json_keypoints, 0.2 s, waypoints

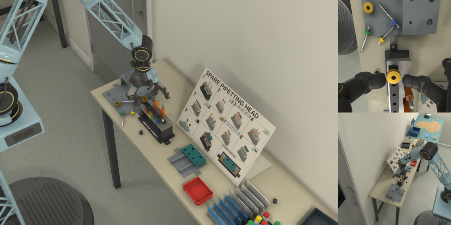R 621 -145 130, 0 0 -100, 100 -7 0, 27, tips 0 -27 157, 30 98 175, 0 23 160, -30 94 177. Base. Camera -87 -1351 1509, 39 57 -72, 82 -57 0
{"arm": {"points": [620.6, -144.7, 250.1, 597.7, -143.3, 130.0, 644.4, -146.4, 130.1], "thumb": [0.0, -26.7, 156.7], "index": [30.3, 98.2, 175.5], "middle": [0.0, 23.3, 160.4], "ring": [-30.3, 94.4, 176.7]}, "base": [0.0, 0.0, 0.000]}

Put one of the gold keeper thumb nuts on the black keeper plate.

{"arm": {"points": [619.6, -146.2, 259.4, 596.9, -144.8, 139.4, 643.0, -147.9, 139.5], "thumb": [0.0, -26.7, 156.8], "index": [30.3, 109.7, 168.4], "middle": [0.0, 23.5, 160.3], "ring": [-30.3, 107.9, 169.7]}}
